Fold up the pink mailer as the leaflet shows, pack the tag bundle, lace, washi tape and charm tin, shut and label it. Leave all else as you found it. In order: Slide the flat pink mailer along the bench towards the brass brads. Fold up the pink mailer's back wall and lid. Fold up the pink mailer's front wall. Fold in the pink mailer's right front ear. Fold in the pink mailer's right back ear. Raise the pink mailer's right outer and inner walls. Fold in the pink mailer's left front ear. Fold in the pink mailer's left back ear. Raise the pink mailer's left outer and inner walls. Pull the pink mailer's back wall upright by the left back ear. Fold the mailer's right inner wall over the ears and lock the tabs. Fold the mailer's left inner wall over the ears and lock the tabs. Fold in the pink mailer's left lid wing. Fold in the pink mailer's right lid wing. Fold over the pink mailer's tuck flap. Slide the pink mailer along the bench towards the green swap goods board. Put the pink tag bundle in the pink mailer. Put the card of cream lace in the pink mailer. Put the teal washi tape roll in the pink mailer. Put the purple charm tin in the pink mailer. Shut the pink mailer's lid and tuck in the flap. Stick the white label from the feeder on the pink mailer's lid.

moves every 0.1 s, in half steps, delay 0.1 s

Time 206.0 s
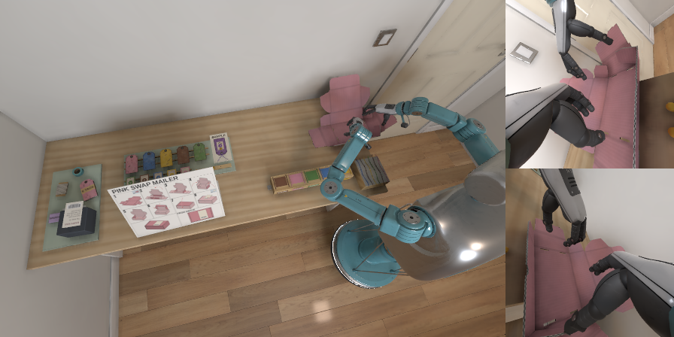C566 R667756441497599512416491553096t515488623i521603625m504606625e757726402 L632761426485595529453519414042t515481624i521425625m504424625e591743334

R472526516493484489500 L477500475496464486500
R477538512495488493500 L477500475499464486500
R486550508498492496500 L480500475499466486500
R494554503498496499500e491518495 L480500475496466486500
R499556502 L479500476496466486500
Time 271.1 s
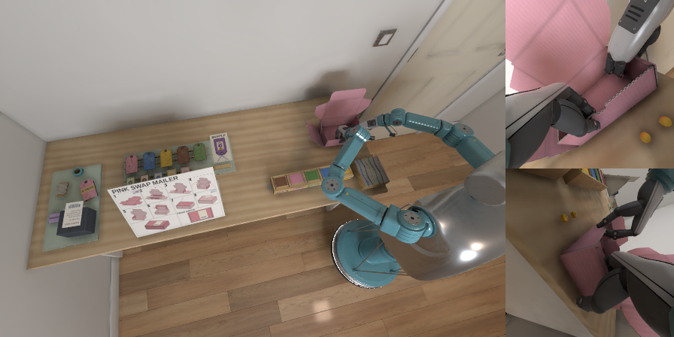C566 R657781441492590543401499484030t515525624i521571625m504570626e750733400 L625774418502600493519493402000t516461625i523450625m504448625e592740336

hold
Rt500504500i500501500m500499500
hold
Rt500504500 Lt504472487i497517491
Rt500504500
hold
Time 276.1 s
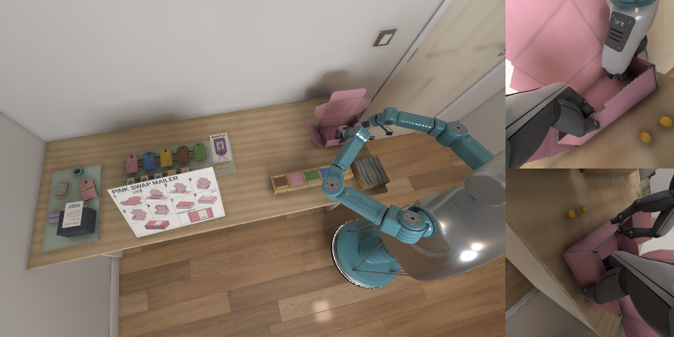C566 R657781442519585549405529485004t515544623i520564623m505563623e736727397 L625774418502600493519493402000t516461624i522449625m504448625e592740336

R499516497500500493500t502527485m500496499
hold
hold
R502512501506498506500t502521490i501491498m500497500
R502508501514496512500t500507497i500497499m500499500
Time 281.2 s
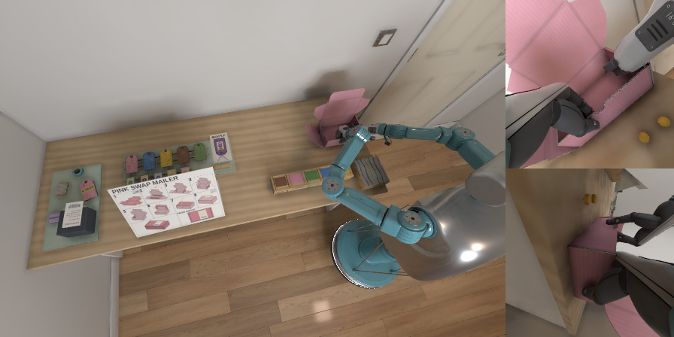C566 R656778445484562577401495484004t513544623i521563624m504564624e756739399 L626774418502600494519493402000t515461624i520449625m504448625e592741336

Rt503510496
R504542500t503509497i500497500m500498500
Ri500497499
hold
Rt503508497
Ri500498499
R504540500t503506498m500498499
R502530501t501502500i500499500m500499500
R499520502t500499500i500501500m500501500 Lt503472487
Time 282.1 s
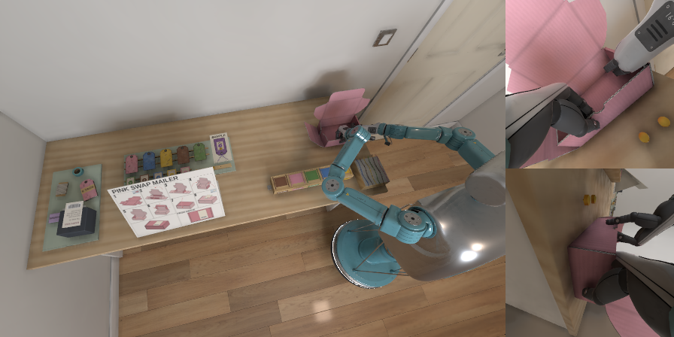C566 R656778445484563576401495484006t513543623i521563624m504564625e756739399 L626774417502600494519493402000t515461624i520449625m504448625e592741336

R496508500t500499500m500502500
R493498500512496500500t500498500i500502500m500502500
R492488502t500498500i500502500m500503500
R492482502t500493500i500506501m500506500
R493484500t501483500i500509501m500507500
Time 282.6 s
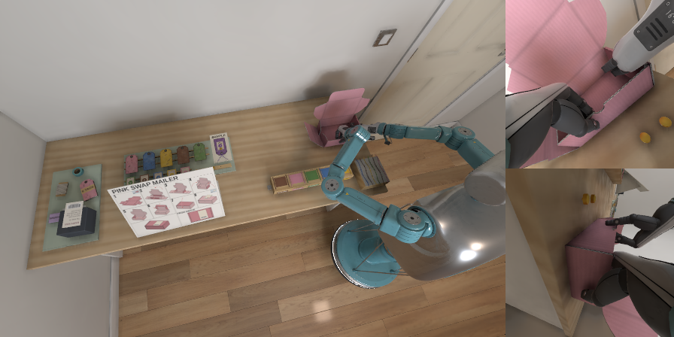C566 R655777445484560578402497482014t513539624i521567624m504567625e756738399 L625774418502600493519493402000t515461624i520449625m504448625e592741336

Rt502481500i500509501m500504501
Rt502487500i500507500m500500501
R502504501t501496500i500505500m500498500
Rt501501501
Rt500502501
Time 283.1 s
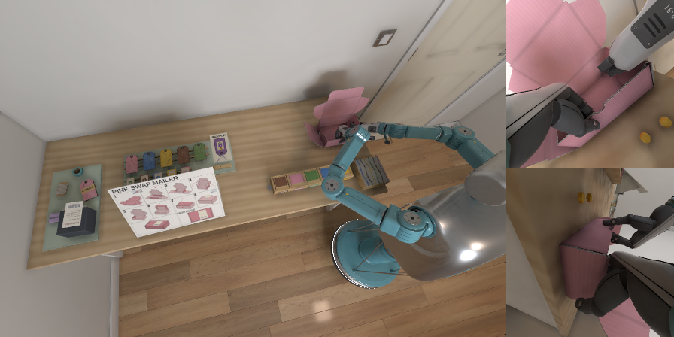C566 R654775445483558579402497482039t515521624i521579625m504571626e755738399 L625774418502600493519493402000t515461624i520449625m504448625e592740336

Rm500499500
Rt500501500i500499500
Rt500502500
R502504501t500505500i500495500m500500499
R503506499i501500500m500500499
R505508499t500505500i500501500m501500500
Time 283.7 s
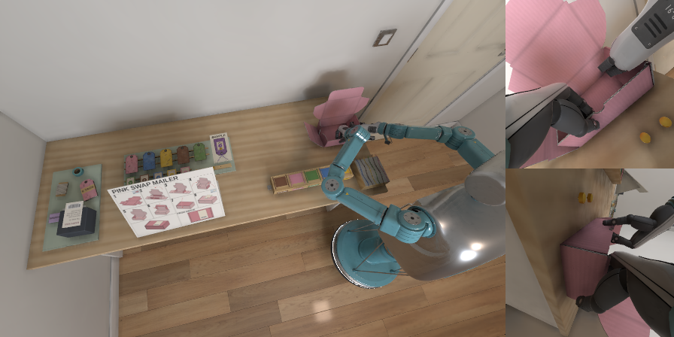C566 R654775445483558579402497482034t515526625i521578625m504571625e756738399 L625774418502600493519493402000t515461624i520449625m504448625e592740336

R505508499t500505500m500501501
R505508499t500504500
R504508498t500504500
R503506499t500504500
Rt500504500m500499499
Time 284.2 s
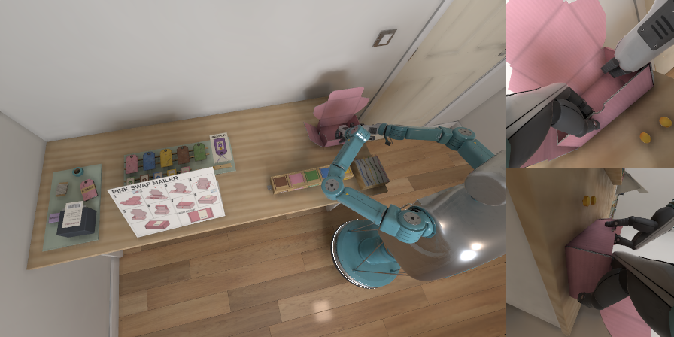C566 R655776444483558579402497482030t515532625i521580625m504574626e757739399 L625774418502600493519493402000t515461624i520449625m504448625e592740336

Rt500504500
Rt500504500
Rt500504500
Rt500504500m501499500
Rt500504500
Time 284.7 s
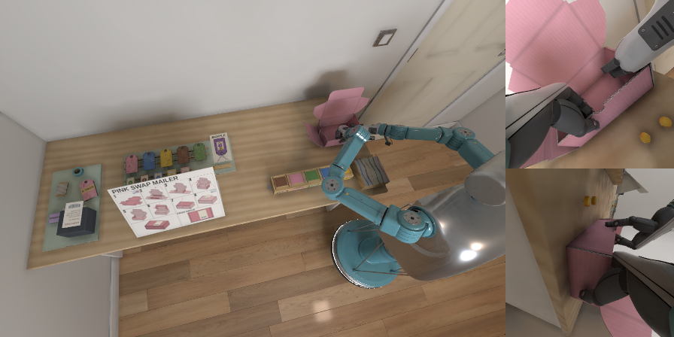C566 R655776444483558579402497482024t515538625i521580625m504574625e757739398 L625774418502600493519493402000t515461624i520449625m504448625e592740336

Rt500504500
Rt500502499i500498500
Rt501512494i500490499m500494498
Rt503524488i500482497m500490497
Rt504529484i500479495m500488496
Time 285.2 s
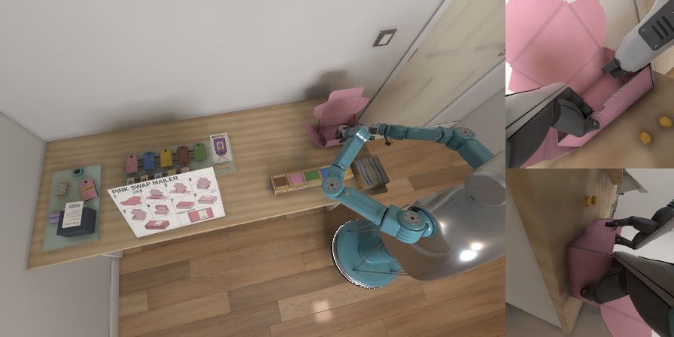C566 R655777444484559579402497482018t516543623i521577625m504573625e757739399 L625774418502600493519493402000t515461624i520449625m504448625e592740336

Rt504527486i500481496
Rm500489497
R498500499498498499500t502519491i499488498m500493498
R498502499488498498500t501506498i500497500m500498500
R498506496480500495500t500499500i500501500m500501500
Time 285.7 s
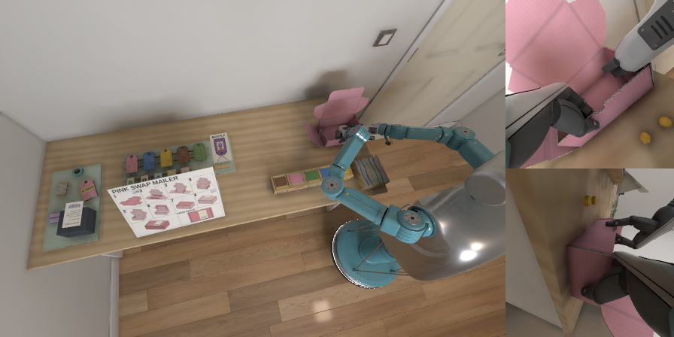C566 R656777444484560578402497482014t515544623i521575625m504571625e757739399 L625774418502600493519493402000t515461624i520449625m504448625e592740336

R498508496473500494500i500501500m500502500
R500512496472500493500t501499500i500502500m500502500 Lt502472487m501506498
R501510498473500494500t501499499i500502500m500502500
R501508498473500494500t501493500i500505500m501505500
R501506498473500494500t501483500i501505500m501505500
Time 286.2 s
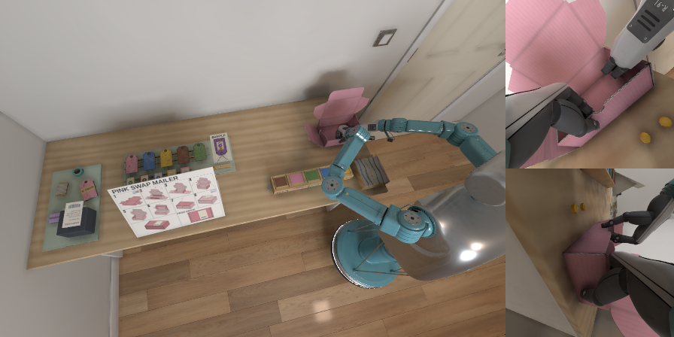C566 R655779443487577563402498482023t515540623i521579625m504575625e754732400 L625774418502600493519493402000t515461624i520449625m505448625e592740336

R501508498473500494500t501482501i501505500m501505500
R500508500473500494500t500487501
R500506500475500495500
hold
R501502498494500499500i499499500m500499500
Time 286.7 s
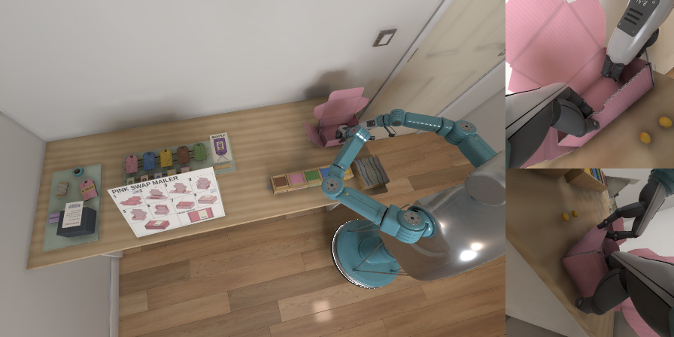C566 R656781442491589544402499482047t515522624i522585625m504582625e749729400 L625774418502600493519493402000t515461624i520449625m505448626e592740336

Ri499498500m500498500
R500502500
Rm500497500
hold
Rt500503500i500495500m499500500
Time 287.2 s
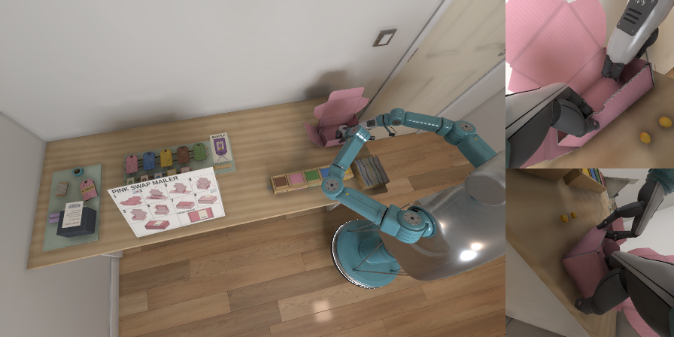C566 R656781441491590543402499482046t515521625i521584625m504581625e749729400 L625774418502600493519493402000t515461624i520449625m505448626e592740336

Rt500504500m500501500
Ri501500500
R503500499t500504500i500501500
Rt500503500
R500500500t500504500
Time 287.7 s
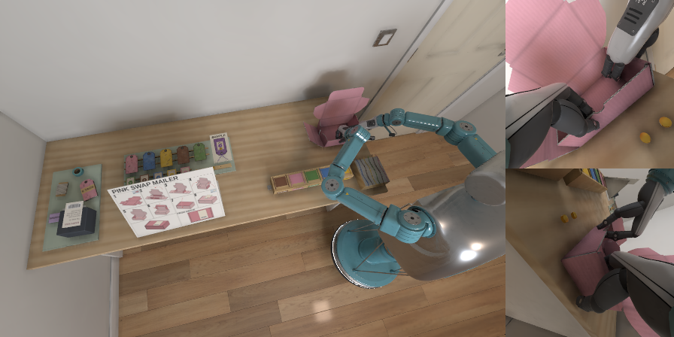C566 R656781441491590543402499482042t515526625i521584625m504582625e749729400 L625774418502600493519493402000t515461624i520449625m505448626e592740336

Rt500503500
Rt500503500
Rt500503500
Rt500503500
Rt500503500
hold
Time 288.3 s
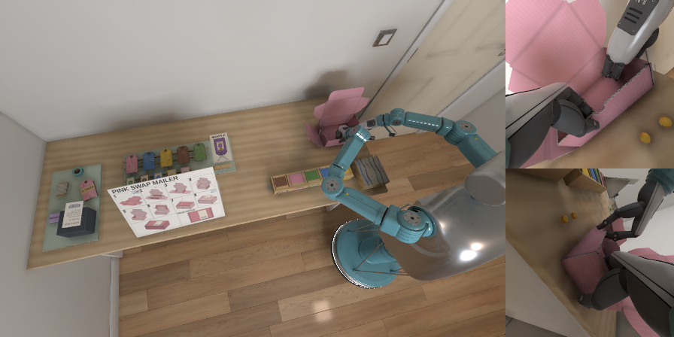C566 R656781441491590543402499482037t516531625i521584625m504582625e749729400 L625774418502600493519493402000t515461624i520449625m505448626e592740336

Rt500503500
Rt499503500
hold
Rt500503500
Rt500503500
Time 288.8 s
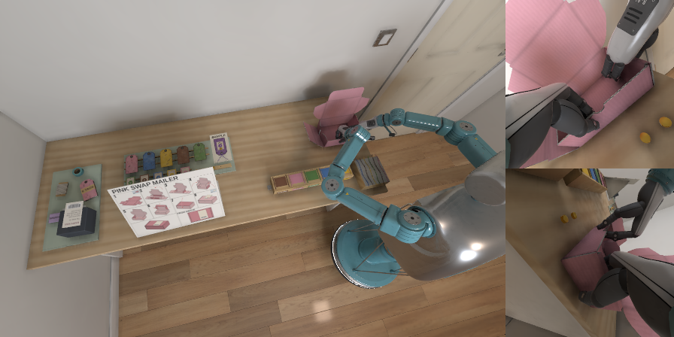C566 R656781441491590543402499482033t515535625i521584625m504582625e749729400 L625774418502600493519493402000t515461624i520449625m505448626e592740336

R502502501501500503500t500503500
R502500501498500511500t500503500e515502502
R503498502496500516500t500503500
R503496502495500518500t500503500
R502498501496500519500t500504500
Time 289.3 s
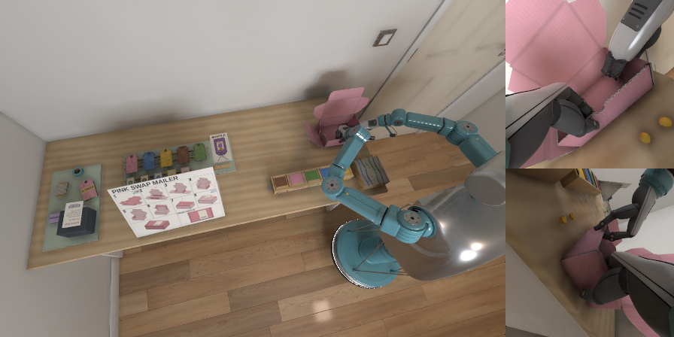C566 R656781441484590541402491482029t515539625i521584625m504582625e752730401 L625774418502600493519493402000t515461624i520449625m505448626e592740336

R503498502496500519500t500502499i500498500m500498500
R503498502497500517500t501510496i500491500m500495499
Rt502521490i500483498m500490498
Rt504530484i500477496m500487497
Rt504527485i500482496 Lt504472487m500506497
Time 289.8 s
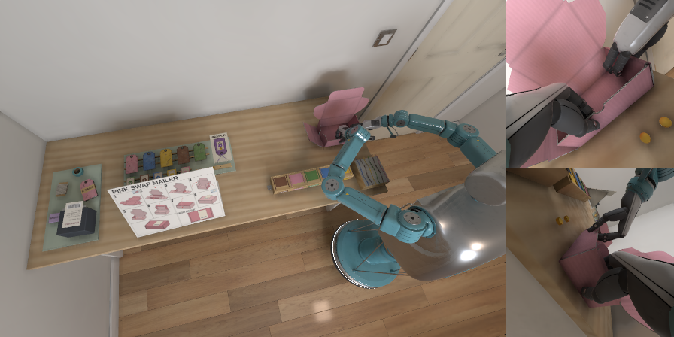C566 R657780441473588539404478483017t515545623i521577625m504578625e757734400 L625774418502600493519493402000t514461624i520449625m505448626e592740336

Rt504527486i499483497m500491498
Rm500491498
hold
Ri500483496
R498496499498500503500
R498496499498500508500
R498496499498500511500
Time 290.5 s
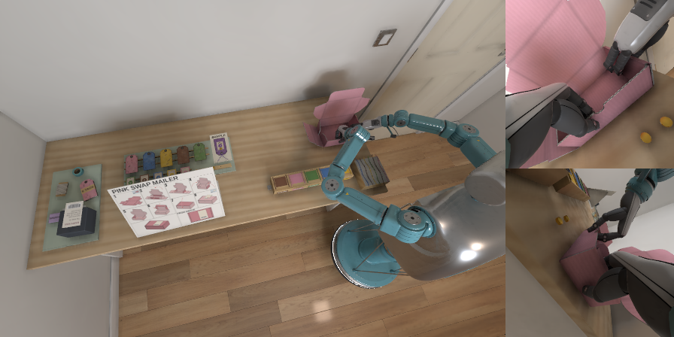C566 R657780441473588539404478483013t515547622i521575625m504576625e757734400 L625774418502600493519493402000t515461624i520449625m504448625e592740336

R500496500498500512500
R500494500498500512500
R501494498498500512500
Rt506524487m500489497
hold
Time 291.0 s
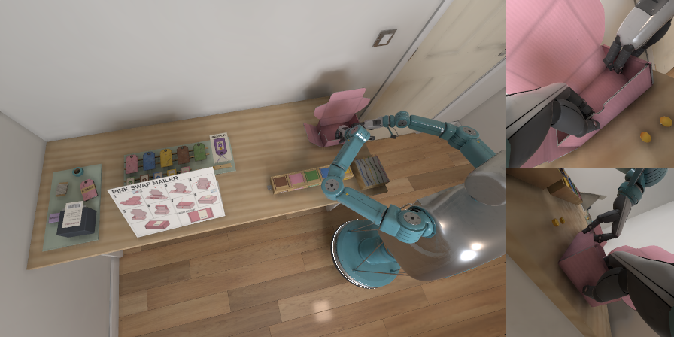C566 R657779441464586537407468484013t514548622i521575625m504577625e760738399 L625774418502600493519493402000t515461624i520449625m504448625e592740336

hold
R497500498497498494500t504515493i499490498m500493498
R495502497492498486500t500503499i500498500m500499500
R492502498492498482500t500499500i500501500m500501500
R491504495492498482500t500500499i500502500m500502500
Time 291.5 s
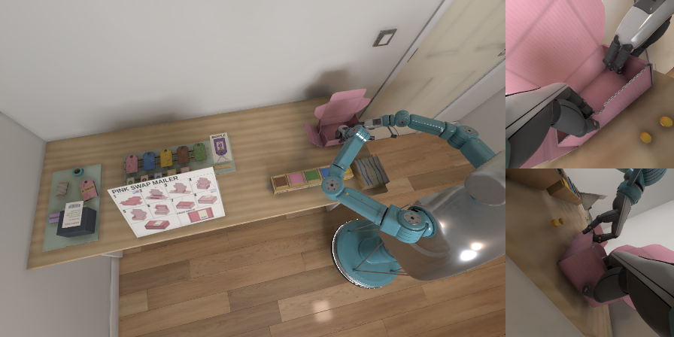C566 R656779441468588535405472484015t514546623i521575625m504577625e758736399 L625774418502600493519493402000t515461624i520449625m504448625e592740336

R493506496491498479500t500500499i500502500m500503500
R492506498491498479500t500501499i500502500m500503500
R492506498491498479500i500502500m500502500
R494508499491498479500t502503498m500499500
R494510499491498479500t502504498i500501500m500497500
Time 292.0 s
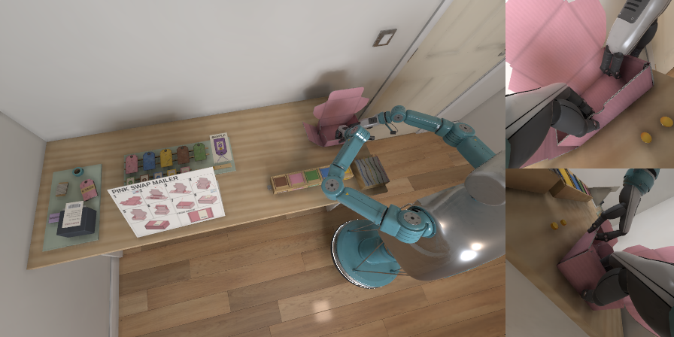C566 R655780441483594529402487484025t512539624i521579625m504580625e749732400 L625774418502600493519493402000t515461624i520449625m504448625e592740336

R493510496493498480500t503505498m500496500
R495508497495498485500t503506498
Rt504508498m500497500
Rt504509497i500498500m500497500
R499506497500500500500t504510497i500497500
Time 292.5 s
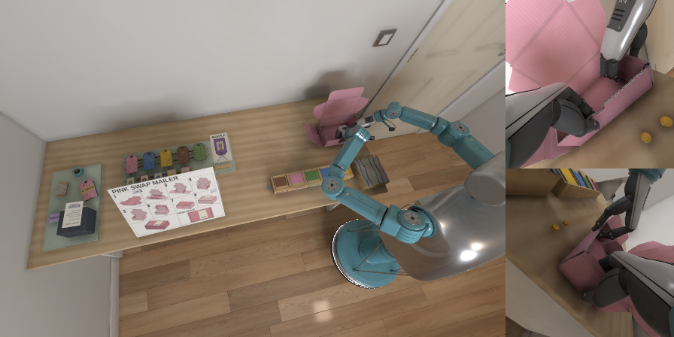C566 R655781440495597524402499483025t512538623i521580625m504577625e740728399 L625774418502600493519493402000t515461624i520449625m504448625e592740336

Ri500496500
Rt504511497i500495500m500498500
Rt505511497
Rt505512496i500496500
Rt505504498m500497499
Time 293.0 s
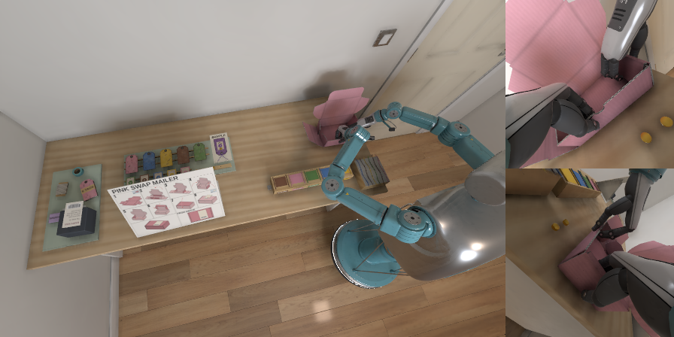C566 R655781440495597524401499483021t512540623i521576626m504576625e741729399 L625774418502600493519493402000t515461624i520449625m504448625e592740336

Rt505512495i499489498m500494499 Li500516493
Rt505523489i499481495m500490497
Rt506528486i499479494m500490497
Ri499483496m500493498 L500506500
Rt506526487i500484495m500494498
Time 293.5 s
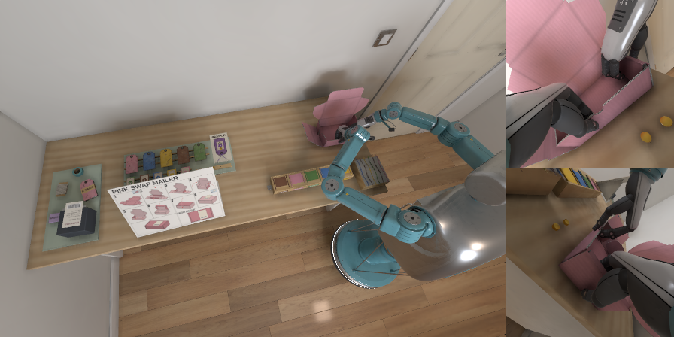C566 R655782440495597524401499483013t513542622i521570625m504570624e741729399 L625774418502600493519493402000t513460624i517449625m504448625e591740336

Rt505526487
hold
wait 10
R501502498497500505500 Lt507472487m500507496
R503502499497500510500
R507502500498498512500
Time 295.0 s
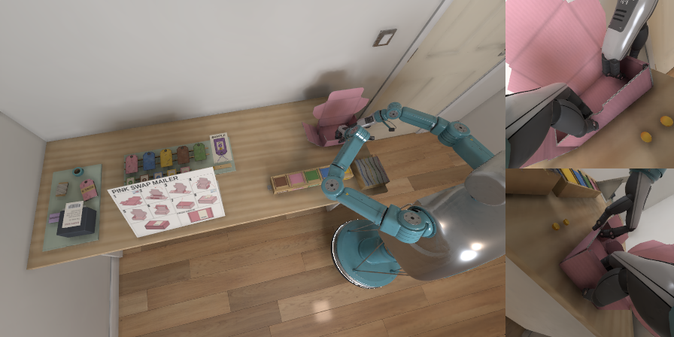C566 R655782440494597524401498483011t513543622i522569625m504570624e741729399 L625774418502600493519493402000t513460624i517449625m504448625e591740336

R509500501497498512500
R509500501497500512500t505523488i499483495m501492498
R508498502497500512500
R506498501498500508500t504521489i499481494
hold
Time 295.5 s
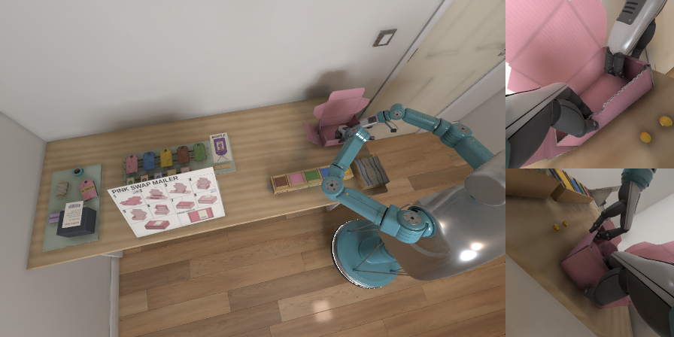C566 R656782440483596522402487483011t513546621i522571625m505572625e748733399 L625774418502600493519493402000t513460624i517449625m504448625e592740336

R502500501
hold
hold
Rt504519490m500490496
hold
R503498502498500503500
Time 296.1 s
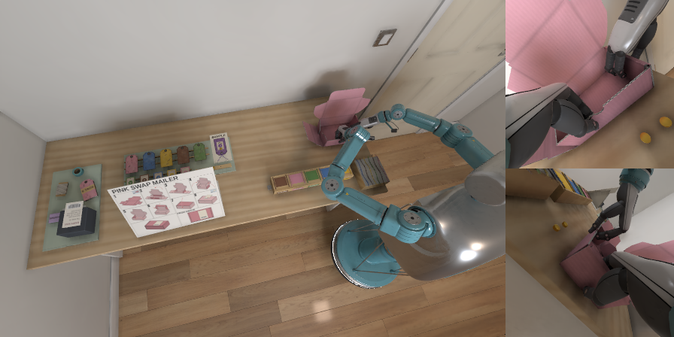C566 R657782440482596521402486483010t513546621i522571625m505572625e748733399 L625774418502600494519493402000t513460624i517449625m504447625e592740336

R506498501498500508500e515502502 Li502517492
R508498502498500511500e520506502
R508498502498500512500e521512500
R506498501497498510500 Li497513494m501506497
hold
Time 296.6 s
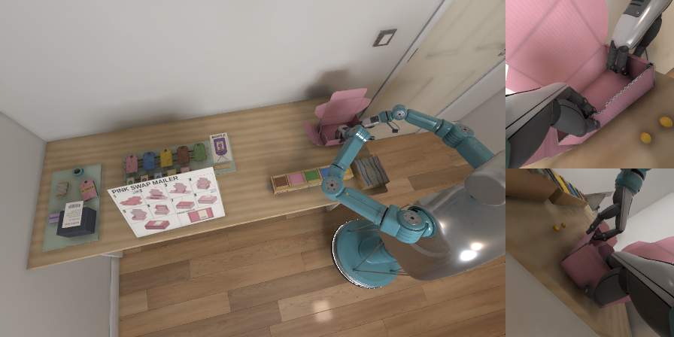C566 R658782441476595520404479484007t513548620i522569625m505571624e752735399 L625774418502600494519493402000t517461624i524449625m504448625e592740336

R502498501499500502500
Rt503517492i498482494m500490497
hold
hold
R502498501499500506500
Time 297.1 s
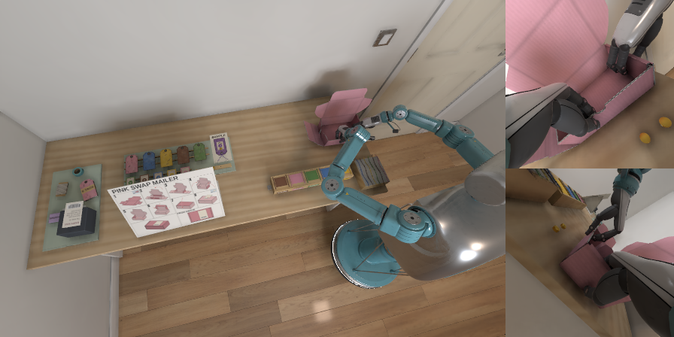C566 R658782441475595519404478484007t513548620i521569625m505571624e752736399 L625774418502600494519493402000t516460624i522448626m504447625e592741336

R503498502498500512500 Lt503472487i497515494m500508497
R504500500497500517500
R504500500497500517500 Li499516493m500508496
Lt503473487i502518492
hold
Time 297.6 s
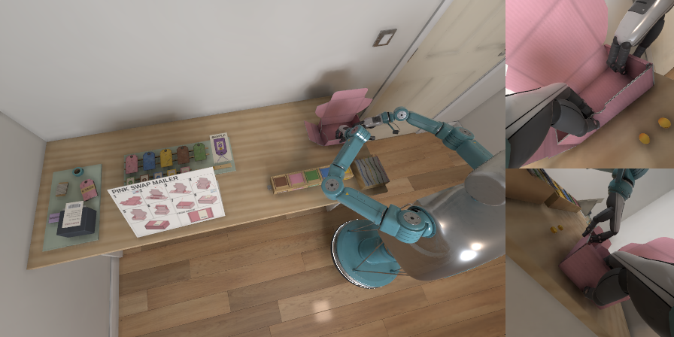C566 R658781441467593518406470485008t512546621i521568624m505570625e755739399 L626774418502600494519493402000t517460624i523448626m503447625e592740336

Li495514494m501507497
Li498516493
hold
hold
R503500499498496512500
R504500500496496516500
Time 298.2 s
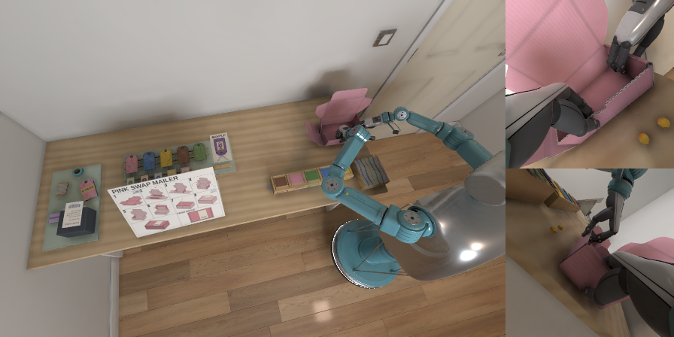C566 R658781441467593518406470485008t512546621i521568624m505570625e755739399 L626774418502600494518493402000t517460624i519448626m504447626e592741336

R504500500496498519500 Lt501473487i500517492m501508496
R506500501496498519500
hold
Rt505520491i500485496
hold
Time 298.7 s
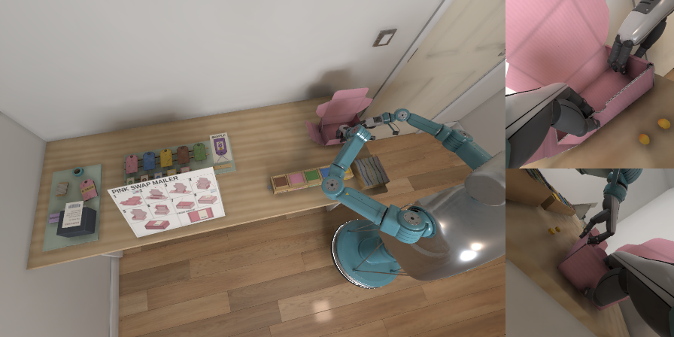C566 R658781441461590517408463486008t512545621i521568624m505569625e756742397 L626773418502600494518494402000t517460624i521448626m504447625e592740336

Lt499473487i499516493
Rt505522490
hold
Li495514494
R503500499500498504500 Lt498486494i496507497m500504498
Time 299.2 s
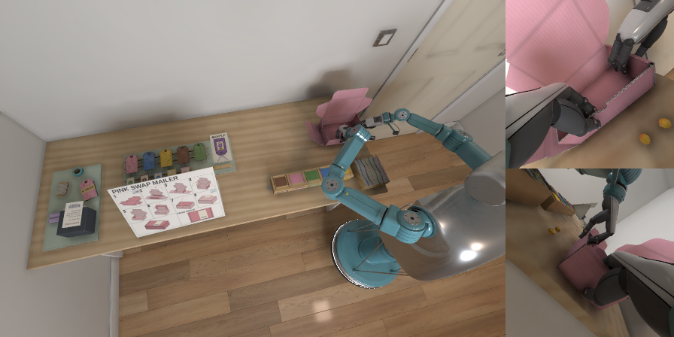C566 R658781441461590517408463486009t512544622i521568624m505569625e756742398 L626773418502600494519494402000t518460624i525448626m504447625e592740336

R503502499501498498500 L492510498t499500500i501500500m500501500
R498502499502496492500 L489508498t500501500i502500500m500499500
R497504498502496488500 L492504498t500501500i501499500m500498500
R495504497503498486500 Lt500501500i501498500m500497500
R496504495504498484500 L497498501t500502500i501497500m500497500
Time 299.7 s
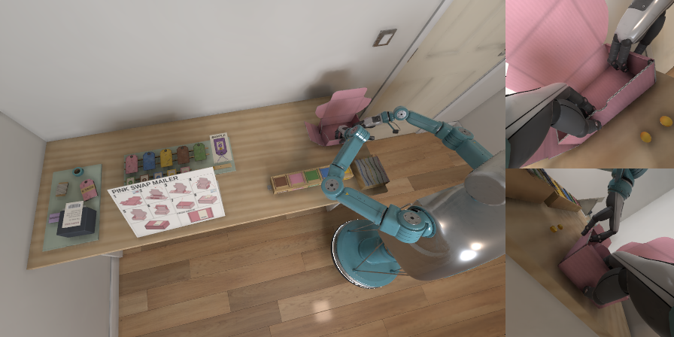C566 R658782441470594518405473485005t513547621i521566624m505568624e754738399 L625774418502600493519493402002t518463625i524446626m504446625e592740336

R495504497503498483500t504520490i499485496m499491496 L499496502t499508499i500489499m500492500
R494502499504498481500 L500492500t498515499i500486499m500487500
R495504497504500484500 L500494500t498518499i498483499m500483500
R498504499502500492500 L500494500t499518500i499482500m500482500
Rt505522489 L500474500t499517500i498482500m500483500
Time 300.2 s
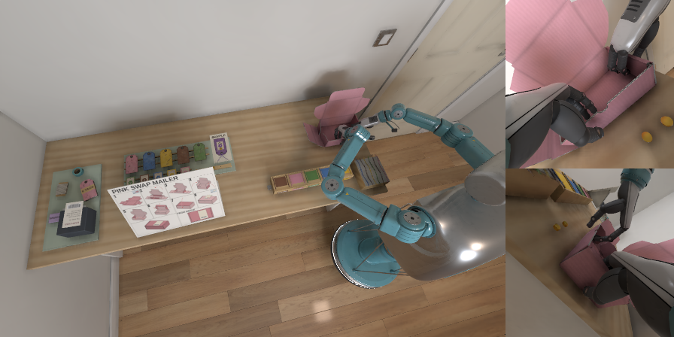C566 R657782441484596521402487484004t513547622i521565624m504567623e748733399 L625773418502600493519493402034t516479624i524430625m504430625e591740336

L500440500t500518500i498482500m500482500
L496430507502508501500t500518500i498482500m500482500e495460513
L493450517502522501500t500516500i498482500m500481500
L489478524503530499500t500515499i499487500m500483500
L489498524503534499500
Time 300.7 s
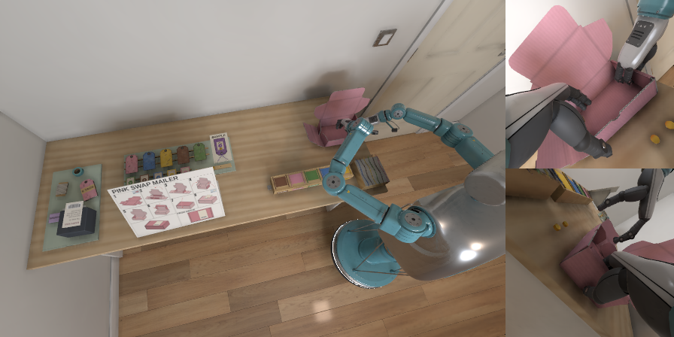C566 R658782441484596521402487483004t513547622i521565624m504567623e748733399 L624761420501600494509494401089t515505624i521400626m504401626e591734338

L489508524503534499500i500496499
L488512525503534499500
L490512526503534499500
L488512525503534499500
L489512524504532500500
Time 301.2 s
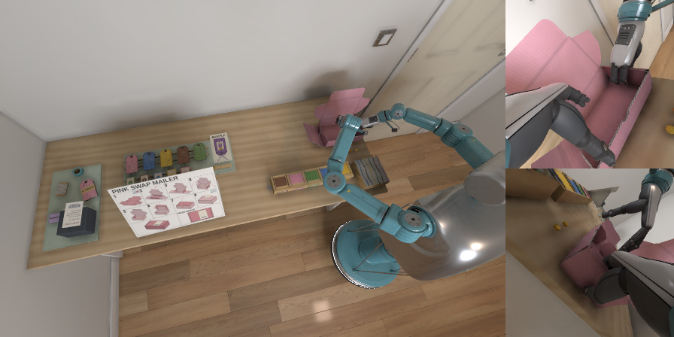C566 R658782441484596521402487483004t513547622i521565624m504567623e748733400 L621763426500600496478496402096t515512623i521395624m504394626e592733339

Rt504522489i500485495m501492497 L489512524504532500500
L490510522503530499500
L491508520503526499500
L495506513502518501500
hold
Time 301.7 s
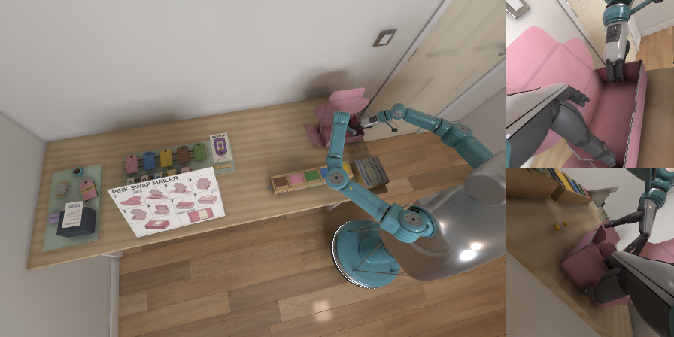C566 R658782441484596521402487483004t513547622i521565624m504567623e748733400 L618765432500600499454499411096t515512623i521394624m504394626e595733343

L499500502500502500500
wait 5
L498500499
hold
hold
hold
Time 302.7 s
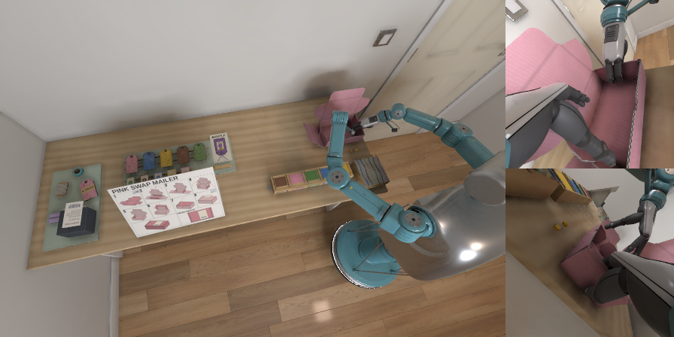C566 R658782441484596521402487483004t513547622i521565624m504567623e748733400 L618765432500600499452499412096t515512623i521394624m504394626e596733344

R497508498502500489500e484484500
R495510497505500480500
R495512497506500473500
R494514499504500472500 L500502500
R494516499504498472500t503523488m500493498
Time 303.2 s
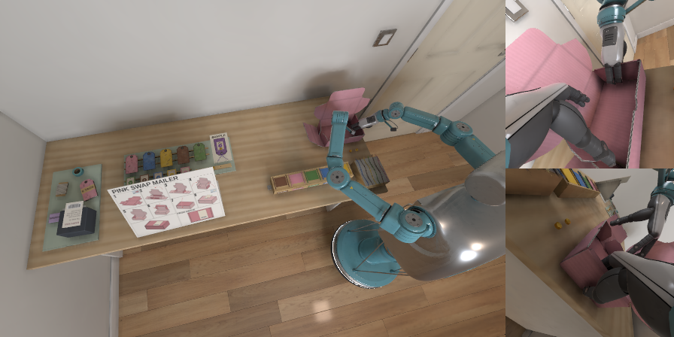C566 R657782441496597524401500484004t513546622i521564623m504566623e744729399 L618765432499600499452499412096t515512623i521394624m504394626e596733344

R497518498506498473500
R498520499504500481500
R500518500501500491500t503525487i500487497m500495499
Rt506527486i499486496
hold
